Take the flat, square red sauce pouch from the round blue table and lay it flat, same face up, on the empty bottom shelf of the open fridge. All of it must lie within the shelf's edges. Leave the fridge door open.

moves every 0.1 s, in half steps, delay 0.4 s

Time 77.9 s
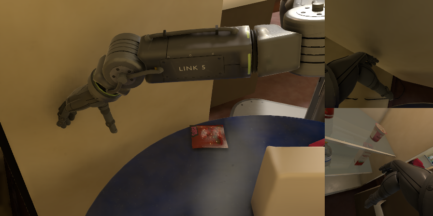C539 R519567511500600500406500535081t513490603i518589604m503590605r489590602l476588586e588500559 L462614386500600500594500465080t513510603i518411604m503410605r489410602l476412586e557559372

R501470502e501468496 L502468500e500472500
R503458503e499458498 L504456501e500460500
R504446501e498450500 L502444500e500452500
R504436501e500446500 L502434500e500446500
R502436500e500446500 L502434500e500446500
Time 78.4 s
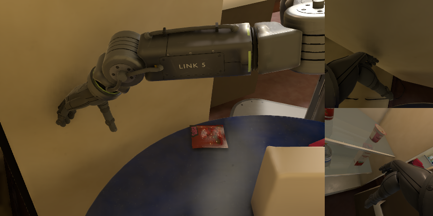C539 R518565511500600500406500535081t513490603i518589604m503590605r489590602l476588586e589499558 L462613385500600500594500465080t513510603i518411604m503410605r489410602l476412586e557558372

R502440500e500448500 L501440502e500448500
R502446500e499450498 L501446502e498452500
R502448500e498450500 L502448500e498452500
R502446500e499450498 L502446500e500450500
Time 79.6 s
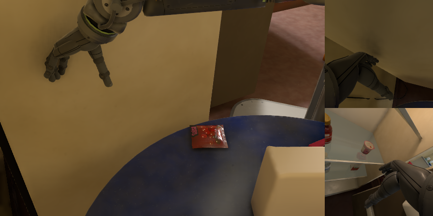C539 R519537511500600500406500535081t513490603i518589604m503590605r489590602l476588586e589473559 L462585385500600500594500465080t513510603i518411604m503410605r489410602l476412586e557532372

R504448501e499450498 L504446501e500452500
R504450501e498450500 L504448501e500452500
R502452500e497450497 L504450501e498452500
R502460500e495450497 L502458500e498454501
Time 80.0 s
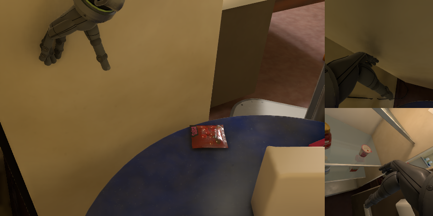C539 R518528511500600500406500535081t513490603i518589604m503590605r489590602l476588586e589464559 L462576386500600500594500465080t513510603i518411604m503410605r489410602l476412586e557523372

R501470502e495460495 L502470500e496464501
L501484502
hold
hold
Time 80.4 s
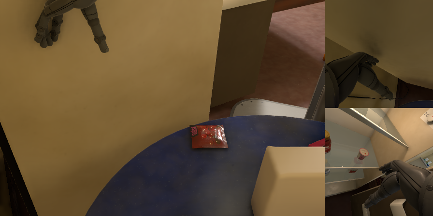C539 R518520511500600500406500535081t513490603i518589604m503590605r489590602l476588586e589455559 L463567385500600500594500465080t513510603i518411604m503410605r489410602l476412586e557514372

hold
R504496501
hold
Lt500498501i500502501m500502500r500502500l500501501
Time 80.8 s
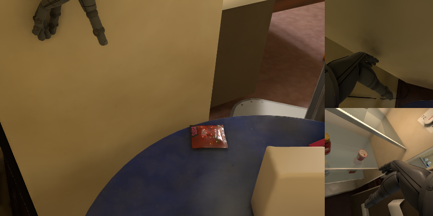C539 R518517511500600500406500535081t513490603i518589604m503590605r489590602l476588586e589450558 L462565386500600500594500465080t513510603i518411604m503410605r489410602l476412586e557509372

L508508500501496502500t500493501i500507501m500508500r500508500l500506503
L515522499505494503500t500489501i500512501m500512500r500512500l500509504
L527540500507490506500t500488500i500512500m500512500r500512500
L538556503509486506500t500488500i500511500m500512500r500512500l500506503
L554570507508484508500i500505500m500507500r500507500l500507502
L567580510507482506500t500490500i500505500r500507500l500509502
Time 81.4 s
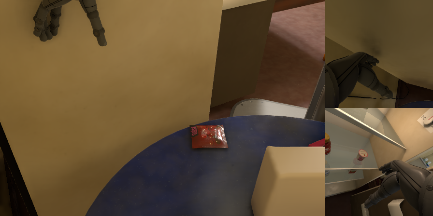C539 R518517511500600500406500535081t513490603i518589604m503590605r489590602l476588586e589450558 L463565386500600501594501466078t513506604i518416605m503415605r490415602l477415588e557509372

L573580512505484505500t500498500i500501500r500501500l500504501
L575576512503484503500t500496500i500502500m500501500r500503500l500503500
L575568514501488502500t499500500r500501500
L574564518500490500500t500495500i500503500m500501500r500502500
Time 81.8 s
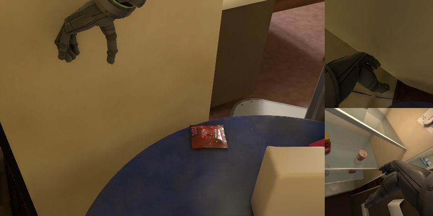C539 R518517511500600500406500535081t513490603i518589604m503590605r489590602l476588586e589450558 L469576386495600505596506474053t513493604i518428605m503428605r490428602l477425591e561505371

L573562522500492498500t501483497i500509499m500505499
L579566523499490498500t500498500i500501500m500501500
L590572520499488498500t500504500i500499500m500502500
L599576518497488497500i500497500
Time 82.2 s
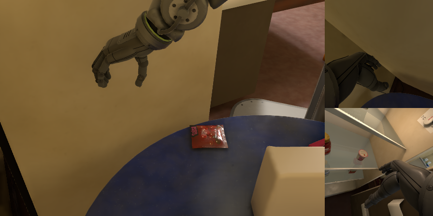C539 R519517511500600500406500535081t513490603i518589604m503590605r489590602l476588586e589450558 L482589388492600506598509484048t512489604i518430605m503429605r490430602l477430592e561497373

L604578519497488495500i500499500
L603576523495490495500
L601572523495490495500
L594566521495492495500t500501500
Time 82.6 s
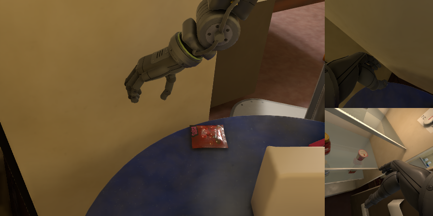C539 R518517512500600500406500535081t513490603i518589604m503590605r489590602l476588586e589450558 L496601392493600506599507490041t513486604i518432605m503431605r490431602l477430592e549490381

L582556518495494495500
L566544516495496495500
L552532513497496495500
L535522509
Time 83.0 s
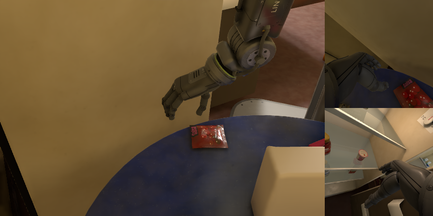C539 R518517511500600500406500535081t513490603i518589604m503590605r489590602l476588586e589450558 L514615395495600503600505496044t513489604i518432605m503432605r490431602l477430592e546499379

hold
hold
hold
L501498502
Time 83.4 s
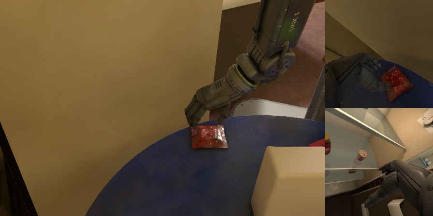C539 R518517511500600500406500535081t513490603i518589604m503590605r489590602l476588586e589450558 L525623398498600500600502499045t513489604i518432605m503432605r490431602l477430592e548508376

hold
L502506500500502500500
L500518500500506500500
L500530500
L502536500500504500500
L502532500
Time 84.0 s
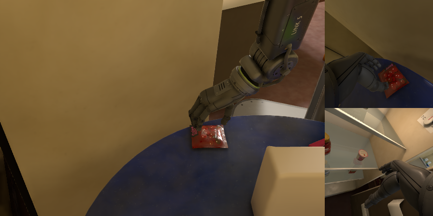C539 R518517511500600500406500535081t513490603i518589604m503590605r489590602l476588586e589450558 L526624398499600500600501499045t513489604i518432605m503432605r490431602l477430592e549510375

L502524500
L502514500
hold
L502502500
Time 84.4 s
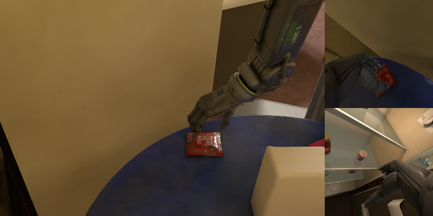C539 R518517511500600500406500535081t513490603i518589604m503590605r489590602l476588586e589450558 L526629398499600500600501497045t513489604i518432605m503432605r490431602l477430592e551514374

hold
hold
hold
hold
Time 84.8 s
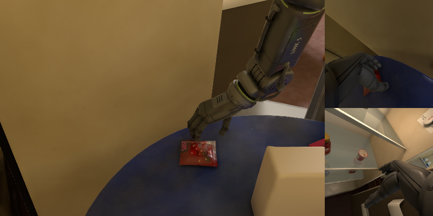C539 R518517511500600500406500535081t513490603i518589604m503590605r489590602l476588586e589450558 L526632398499600500600501496045t513489604i518432605m503432605r490431602l477430592e552518373

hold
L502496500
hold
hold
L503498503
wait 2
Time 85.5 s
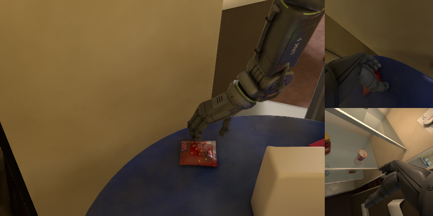C539 R518517511500600500406500535081t513490603i518589604m503590605r489590602l476588586e589450558 L526632398499600500600501496045t513489604i518432605m503432605r490431602l477430592e552518373

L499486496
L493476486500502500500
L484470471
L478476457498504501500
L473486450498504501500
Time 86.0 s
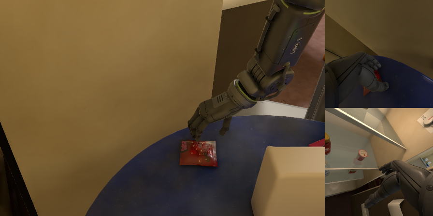C539 R518517511500600500406500535081t513490603i518589604m503590605r489590602l476588586e589450558 L527632398499600500600501496045t513489604i518432605m503432605r490431602l477430592e552518373

L473498450
L477510459500502500500
L485518470500502500500
L494522484
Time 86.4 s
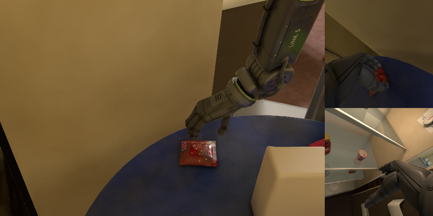C539 R518517511500600500406500535081t513490603i518589604m503590605r489590602l476588586e589450558 L524628394499600500600501495045t513489604i518432605m503432605r490431602l477430592e550513374

L499520494
L500512498
hold
hold
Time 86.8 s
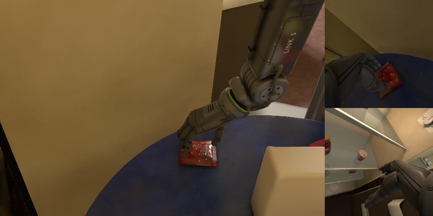C539 R518517511500600500406500535081t513490603i518589604m503590605r489590602l476588586e589450558 L520629386499600500600501493045t513489604i518432605m503432605r490431602l477430592e550513374

hold
L506500508500498500500t500499500i500501500m500501500r500504500l500504500
L513502515500496500500t500494500i500503500
L519504525500492500500t500497500i500502500m500502500r500502500l500502500
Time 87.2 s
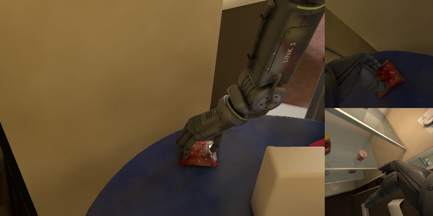C539 R518517511500600500406500535081t513490603i518589604m503590605r489590602l476588586e589450558 L519632385499600500600501493045t513489604i518432605m503432605r490431602l477430592e551516373

L525502533500488500500m500501500r500502500l500501500
L533502543502484500500t500495500i500503500m500503500r500501500
L539502553502482500500
L546502563500478498500i500503500
L551502570500476498500t501495499i500504500
